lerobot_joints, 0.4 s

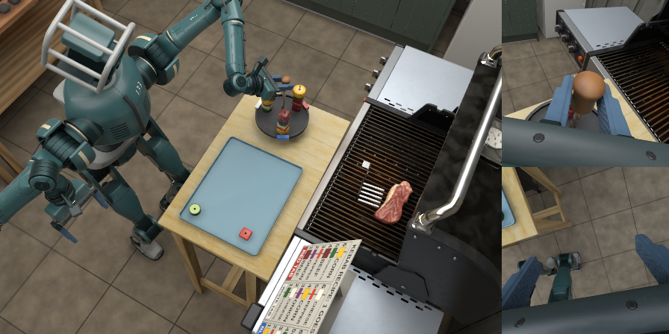R joints 156 82 -105 121 -66 114 -137, 305 -360 285, 29 -1 -96, 0 -100 1, 110. L joints 142 46 -137 118 -119 102 117, 482 385 234, 45 78 -43, 87 -50 0, 28. Torso joints 413. Base. Camera 943 -515 1453, -27 40 -87, 83 56 0
{"right_j1.pos": 155.6, "right_j2.pos": 81.9, "right_j3.pos": -105.3, "right_j4.pos": 121.3, "right_j5.pos": -66.4, "right_j6.pos": 114.3, "right_j7.pos": -136.8, "right_grip.pos": 100, "left_j1.pos": 141.5, "left_j2.pos": 45.9, "left_j3.pos": -136.5, "left_j4.pos": 118.4, "left_j5.pos": -119.5, "left_j6.pos": 101.8, "left_j7.pos": 117.3, "left_grip.pos": 25, "t1.pos": 413.5, "forward.pos": 0.0, "left.pos": 0.0, "turn_left.pos": 0.0}

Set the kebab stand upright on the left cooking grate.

{"right_j1.pos": 155.7, "right_j2.pos": 82.4, "right_j3.pos": -105.2, "right_j4.pos": 121.5, "right_j5.pos": -66.5, "right_j6.pos": 114.5, "right_j7.pos": -136.9, "right_grip.pos": 100, "left_j1.pos": 142.1, "left_j2.pos": 45.7, "left_j3.pos": -136.0, "left_j4.pos": 119.0, "left_j5.pos": -119.2, "left_j6.pos": 102.8, "left_j7.pos": 117.4, "left_grip.pos": 0, "t1.pos": 414.2, "forward.pos": 0.0, "left.pos": 0.0, "turn_left.pos": 0.0}
